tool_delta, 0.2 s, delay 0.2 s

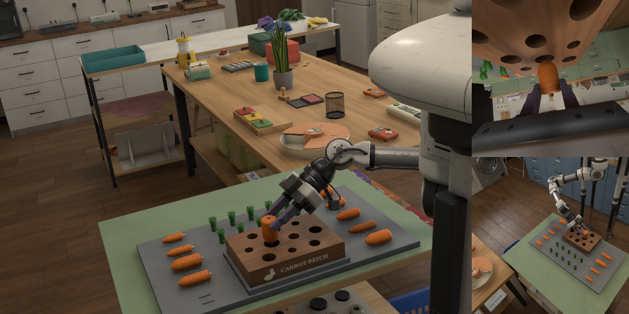R 5 651 1116, -79 55 -29, 35 0 -94, 36. Base. Camera 784, -5 39 92, 99 12 0

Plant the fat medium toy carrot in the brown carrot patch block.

R527500516500500500494 B500500500
